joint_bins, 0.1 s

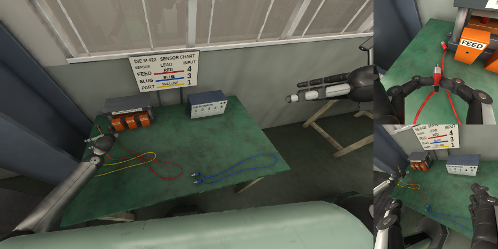R joints 58 129 -41 131 -30 46 -153, 389 -358 497, 54 58 -62, 52 -80 -30, 126, tips 0 -75 145, 23 74 147, 0 74 147, -23 74 147. L joints 3 43 -23 102 13 -63 137, 602 442 69, 64 43 -64, 46 -88 -12, 8, tips 0 15 128, 23 -103 129, 0 -10 131, -23 -102 130. Torso joints 767. Base. Camera 128 -8 719, 63 -6 -77, -9 -100 0

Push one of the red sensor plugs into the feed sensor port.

128 128 128 128 128 128 128 255 128 128 128 128 128 128 128 128 128 128 128 128 124 127 134 130 116 135 128 0 128 128 128 128 128 128 128 128 128 128 128 128 128 128 128 128
